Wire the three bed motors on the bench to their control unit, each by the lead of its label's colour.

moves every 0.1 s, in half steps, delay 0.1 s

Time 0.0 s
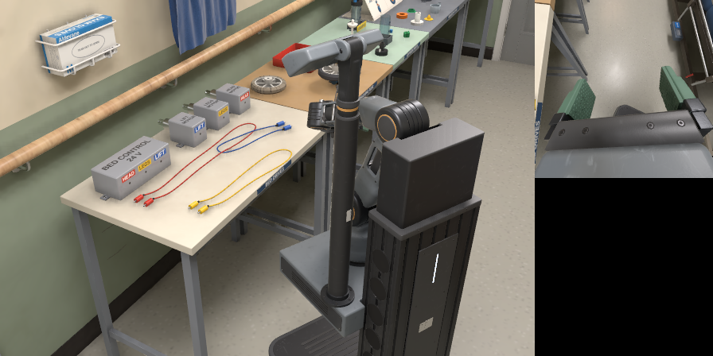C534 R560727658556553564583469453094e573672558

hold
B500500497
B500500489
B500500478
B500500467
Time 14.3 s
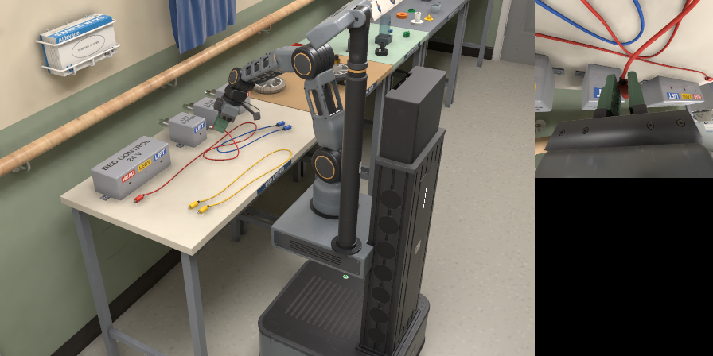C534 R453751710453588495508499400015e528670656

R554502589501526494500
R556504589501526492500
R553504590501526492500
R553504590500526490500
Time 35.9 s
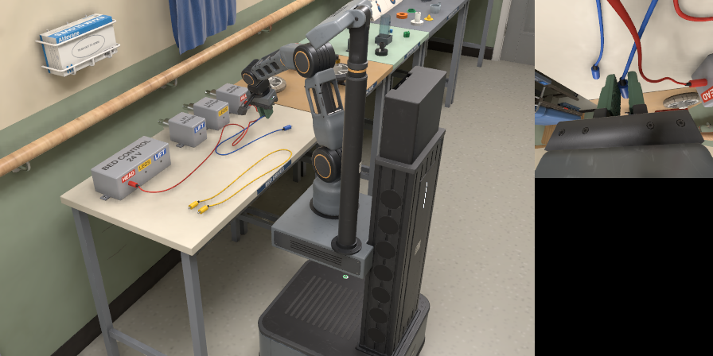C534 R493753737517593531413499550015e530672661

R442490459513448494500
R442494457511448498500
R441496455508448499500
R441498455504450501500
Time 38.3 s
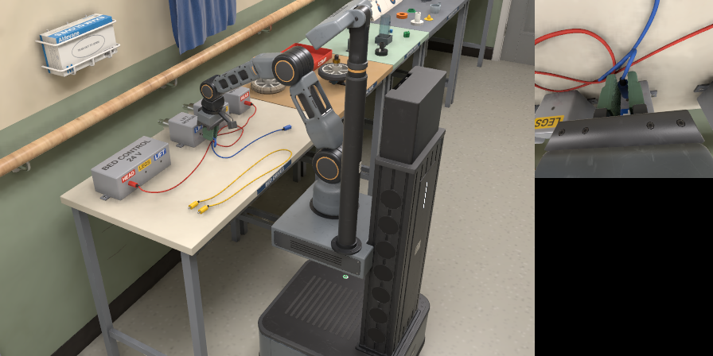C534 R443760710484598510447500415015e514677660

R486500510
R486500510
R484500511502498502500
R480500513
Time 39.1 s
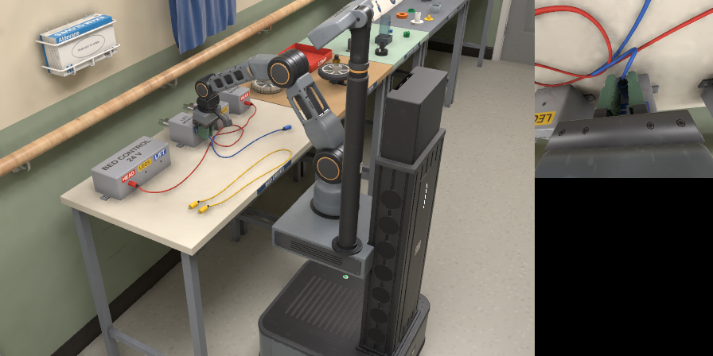C534 R440760713485598510447500415015e510680663

R502498500502500502500
R502498498
R502498498
hold
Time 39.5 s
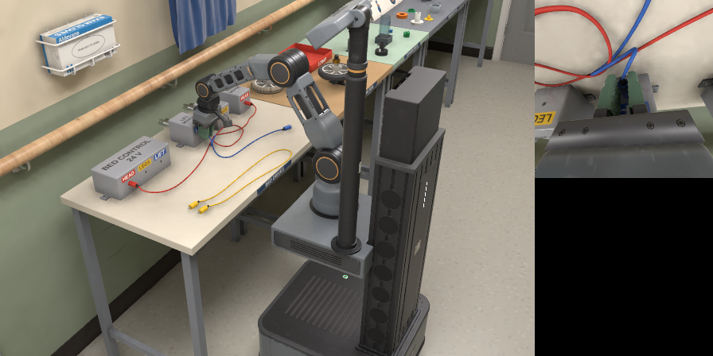C534 R440760713484598510447500415015e511679663

hold
R502498498500500500515
hold
hold
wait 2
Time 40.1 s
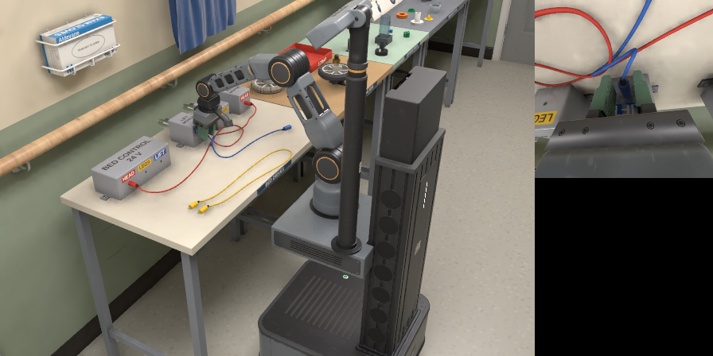C534 R440760713484598510447500415030e511679662

hold
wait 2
R507486497
R514468492500504500500
R522456488506520503500
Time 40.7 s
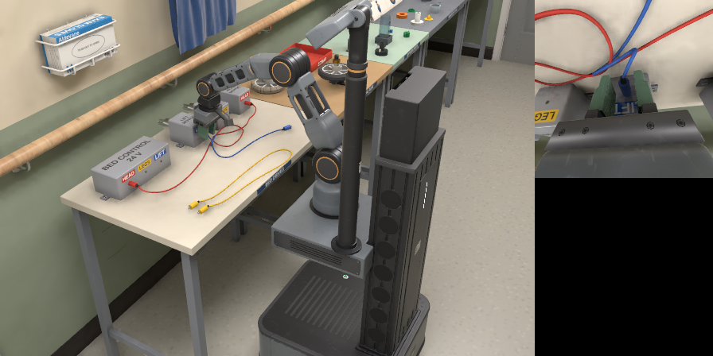C534 R441758712484598510447500415030e512678662

R532454489511538506500
R545460500515550507500
R553472511519554507500
R559484522519554507500
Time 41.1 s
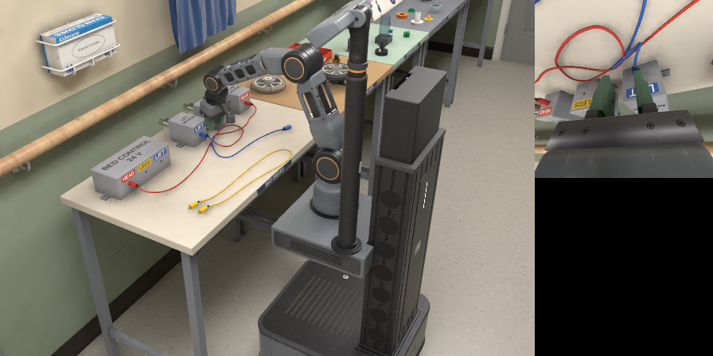C534 R449749711485596524424504435030e521673655

R564488529519554505500
R568492532520554503500
R570492530518554503500
R570496528516556501500
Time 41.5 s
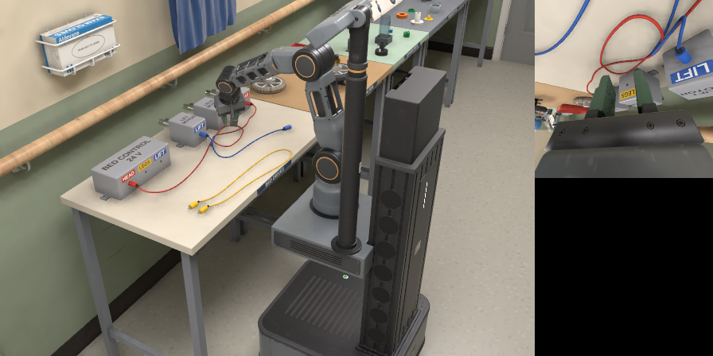C534 R464747717495591542404507472030e528669651

R568498528514556500500
R568504528512556500500
R569506526510556500500
R567510526508556501500
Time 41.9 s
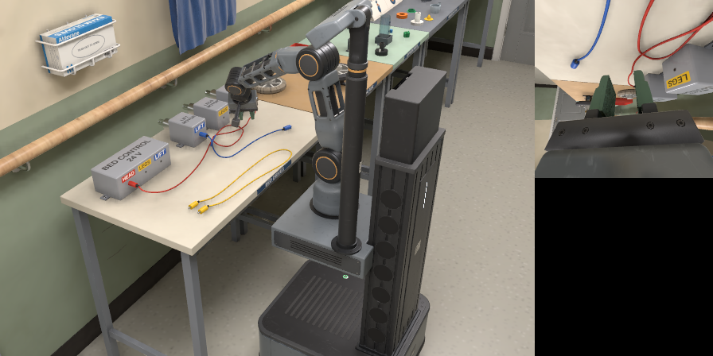C534 R479747723514586549401507515030e531669650

R567514524506554501500
R567518524504554503500
R565520522503556505500
R563518521501554506500
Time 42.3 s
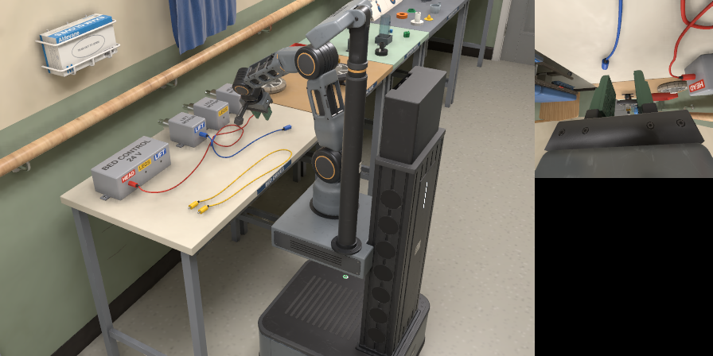C534 R494750729531585542416504554030e531669653

R556518518499548508500
R542514513499536508500
R527510509499524508500
R513504504497512506500
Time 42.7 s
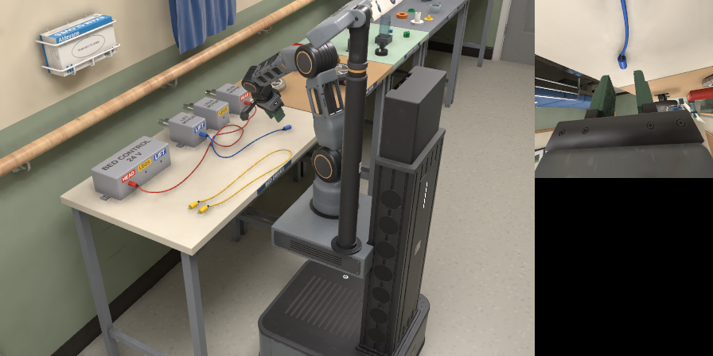C534 R505754732538587530438500578030e531670658

hold
R500500500500500500500
hold
hold
R504504503497500504500
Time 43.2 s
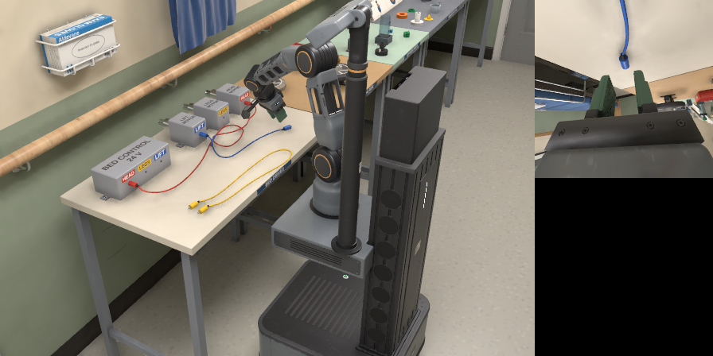C534 R506754733538588528440500580030e531671659

R507510505495500507500
R512520510489500514500
R518528513487500518500
R520532514484500522500
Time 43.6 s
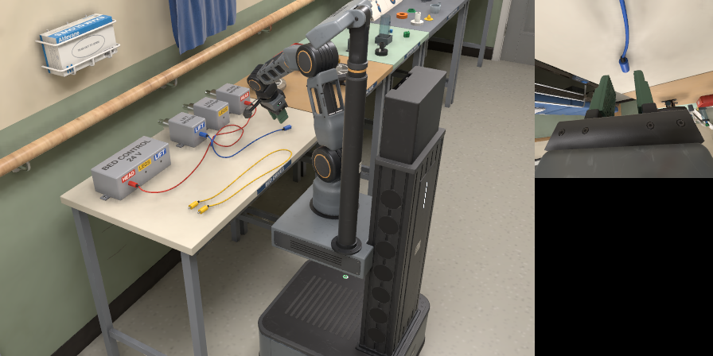C534 R507757734532592524440500580030e532671660

R518532511484500522500
R511532508487500518500
R504530503492500513500
R500528500
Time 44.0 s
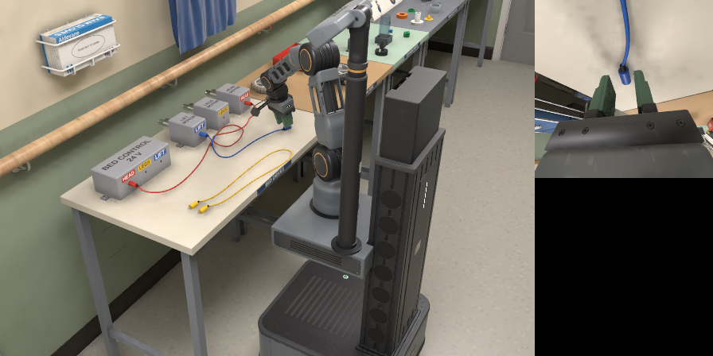C534 R511764736518598513440500580030e533672664

R500524498
R500514498
R500504500
hold
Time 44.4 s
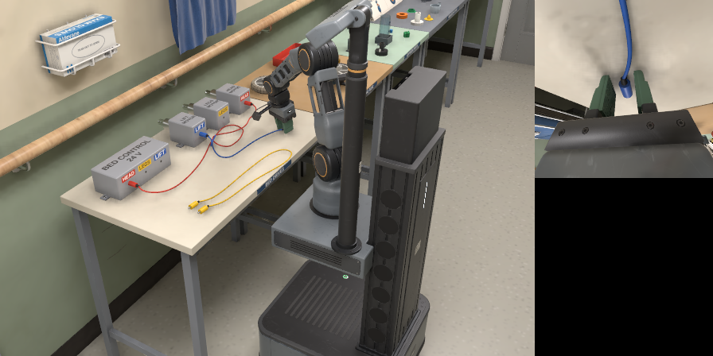C534 R511769736515598512440499580030e533673667

R500500500498500500470
hold
hold
hold
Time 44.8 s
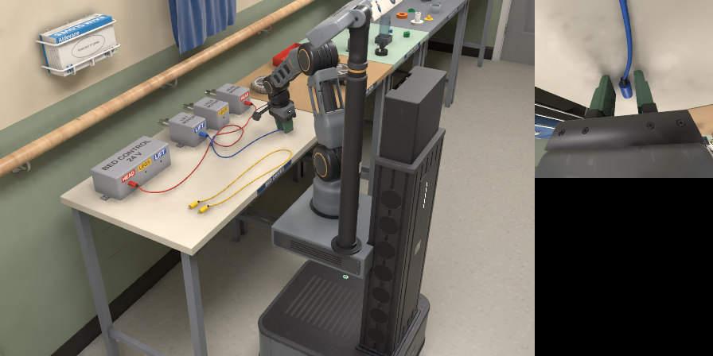C534 R511769736515598511440500580030e533673667

hold
hold
hold
hold
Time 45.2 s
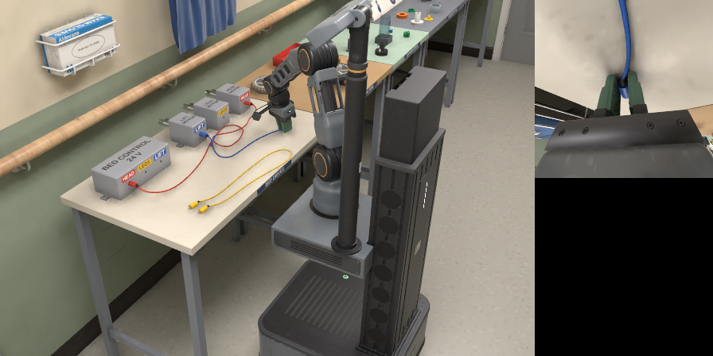C534 R511769736515598511440500580015e533673667

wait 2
R496484497500498500500
R491466494502494500500
R477448482505480497500
R463438467505466493500
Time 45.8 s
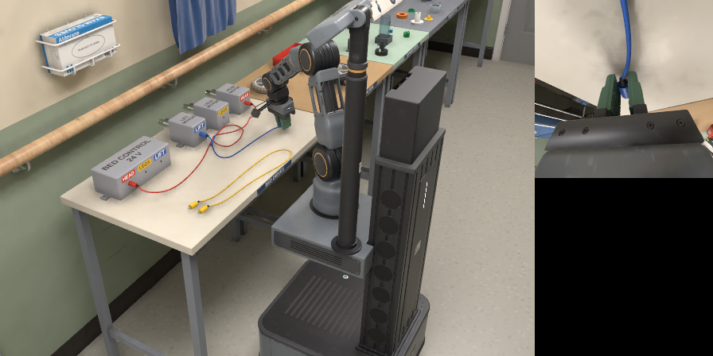C534 R510764735515598513437499578015e533672665

R447444452510458490500
R435460444512456488500
R427476439514456490500
R424490436514456492500
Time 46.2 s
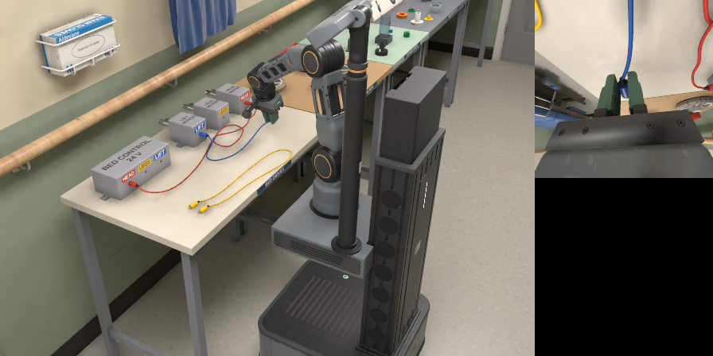C534 R497753724517595526416500554015e535669653

R422494434513456494500
R422496436513456496500
R422496434511456498500
R420496433508456499500
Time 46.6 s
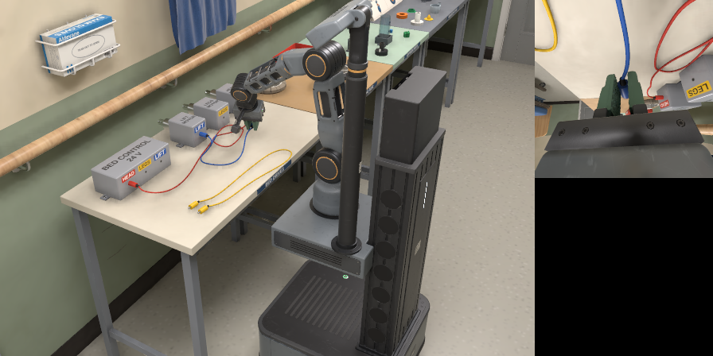C534 R480752710510591541403500523015e536667646

R419498431506456499500
R419500431504456501500
R419502431500456500500
R421502431498456500500
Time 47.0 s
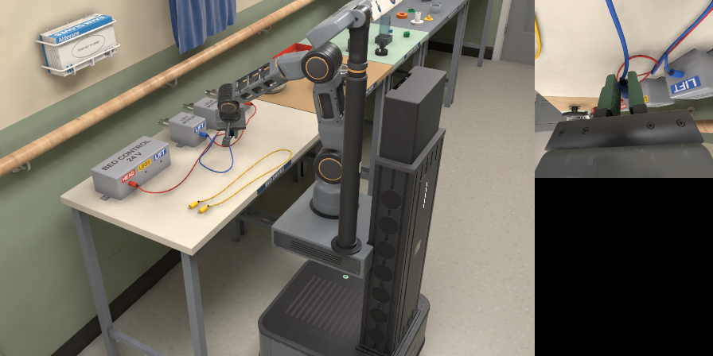C534 R462751694496589546401501489015e534667643

R419504429496456501500
R419506429492456499500
R419506429490456496500
R421506427489456496500
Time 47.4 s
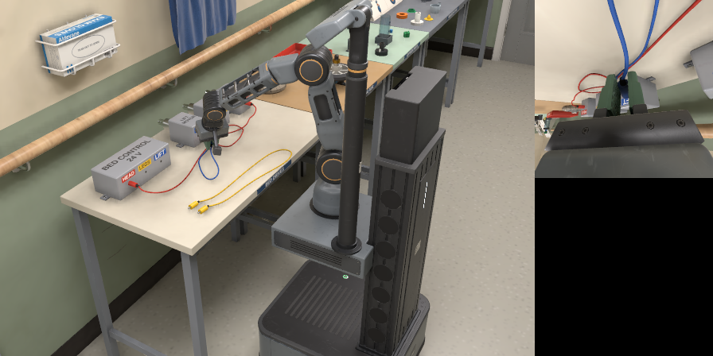C534 R444752679482590539410501457015e528669642

R421508427487456494500
R423510432486456489500
R424522446484454487500
R429534465484456487500
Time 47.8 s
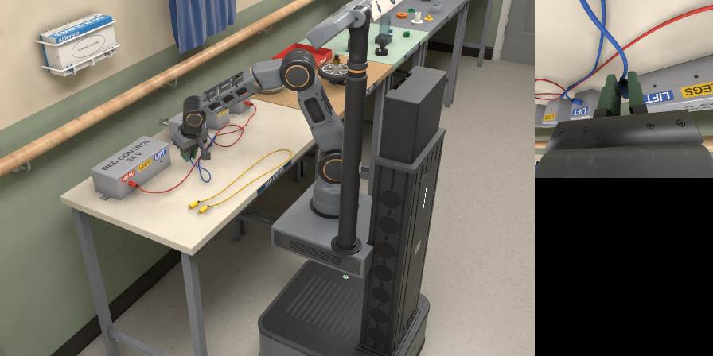C534 R427753663478594524429501429015e517672642

R447538489486466487500
R471532503488478486500
R488516508492490490500
R495506503
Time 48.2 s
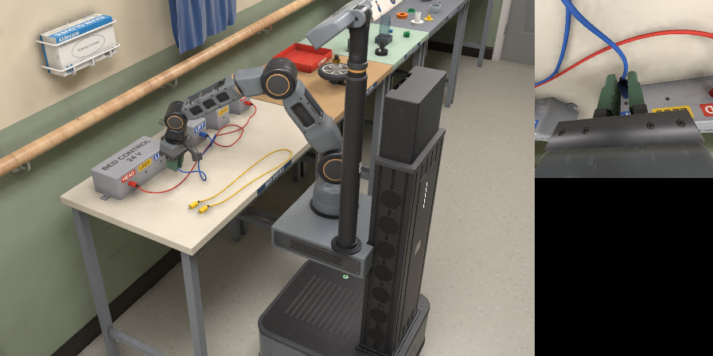C534 R418760661484598510447500415015e504679644

hold
hold
R492500513
R486500524
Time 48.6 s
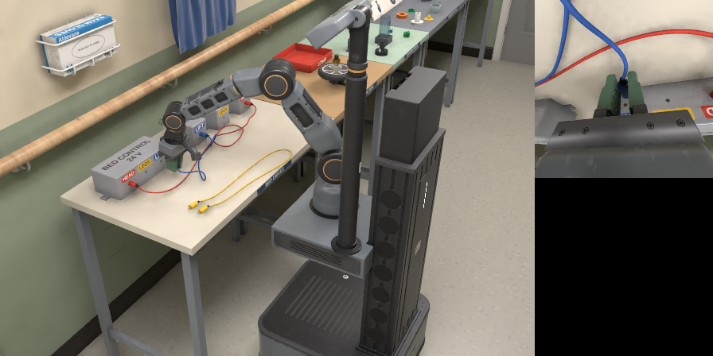C534 R417761661484598510447500415015e503680644

R481500525
R481500517
R484500511
R488500510
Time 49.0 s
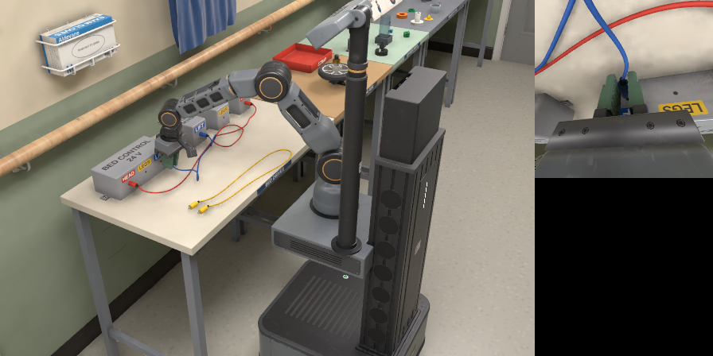C534 R413761666484598510447500415015e500682646

R486498510
R484502511502500502500
R480502513
R475502516503500505500
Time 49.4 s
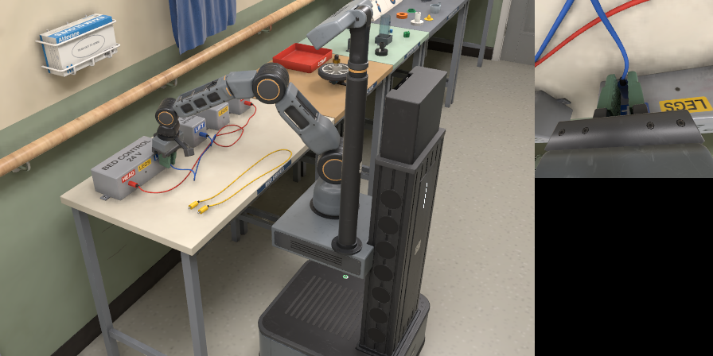C534 R411760667484598510447500415015e497684647

hold
hold
R491500505501498504500
R500500500500500502500
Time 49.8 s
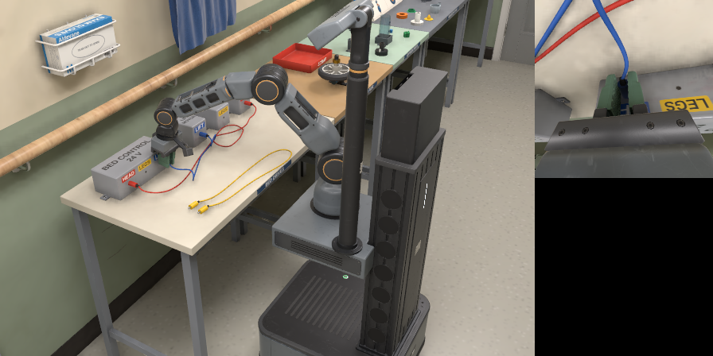C534 R411761667485598510447500415015e496685647

R502500498
R502500498
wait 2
R502500500500500498515
hold
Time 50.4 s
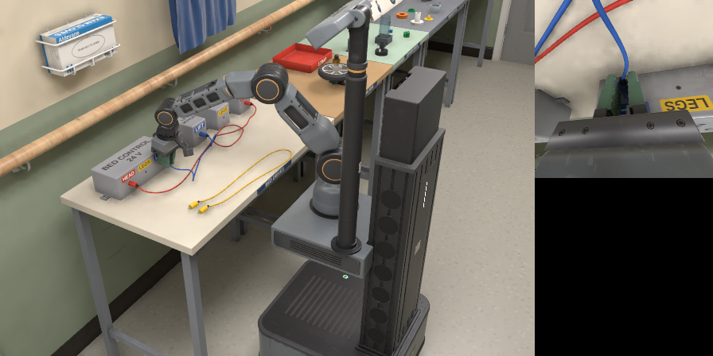C534 R411761667484598510447500415015e497684647

R502500500500500500500
hold
hold
hold
